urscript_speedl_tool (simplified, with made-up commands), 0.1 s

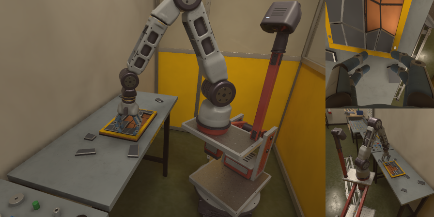R -155 482 776, -7 100 4, 99 8 -11, 52, tips 19 -34 146, 18 34 147, -18 35 147, -18 -34 147. Base. Camera 546, 1 43 90, 100 -2 0

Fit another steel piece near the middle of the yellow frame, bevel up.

speedl(in_tool([-0.201, 0.098, 0.036, -0.15, -0.06, -0.38]), a=5)
rq_move(143)
set_thumb([0.000, 0.000, 0.000])
set_index([0.000, 0.000, 0.000])
set_middle([0.000, 0.000, 0.000])
set_ring([0.000, 0.000, 0.000])
set_base([0.000, 0.000, 0.00])
